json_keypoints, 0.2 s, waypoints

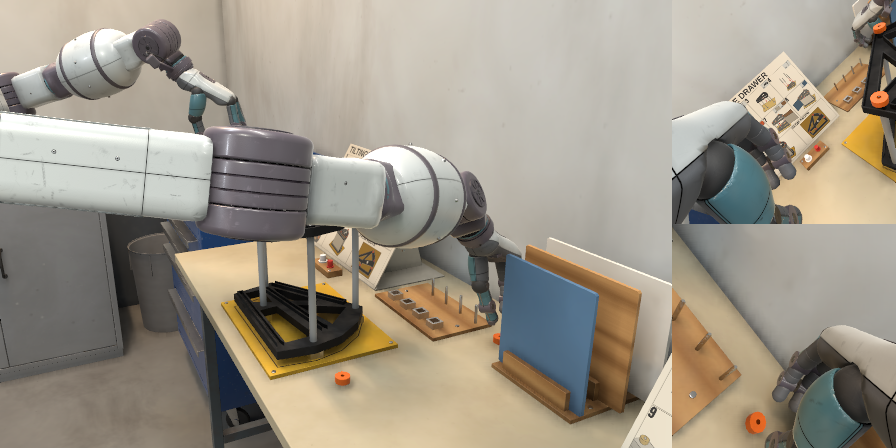R 1011 -209 72, 5 -21 -98, 97 26 0, 33, tips 21 31 153, 34 85 155, 9 85 154. L 643 356 328, 0 1 -100, -96 28 0, 29, tips 21 -34 153, 34 -83 155, 9 -83 154. Base. Camera 330 -981 547, 40 87 -30, 91 -42 -1
{"right": {"points": [1004.3, -184.1, 189.3, 985.1, -216.1, 72.2, 1036.5, -202.3, 72.0], "thumb": [21.2, 31.1, 153.4], "index": [34.0, 84.7, 154.9], "middle": [8.9, 84.7, 154.2]}, "left": {"points": [643.4, 355.0, 448.0, 619.8, 362.9, 328.1, 666.5, 349.3, 327.9], "thumb": [21.2, -33.8, 152.9], "index": [33.7, -82.7, 154.7], "middle": [9.0, -82.9, 154.2]}, "base": [0.0, 0.0, 0.000]}

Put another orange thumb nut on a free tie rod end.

{"right": {"points": [1004.5, -183.9, 189.2, 985.3, -216.0, 72.1, 1036.6, -202.1, 71.9], "thumb": [21.4, 31.1, 153.3]}, "left": {"points": [643.6, 354.4, 448.0, 619.8, 363.0, 328.2, 666.5, 349.4, 327.8], "thumb": [21.2, -33.9, 152.8], "index": [33.3, -83.3, 154.4], "middle": [9.2, -83.7, 154.1]}}
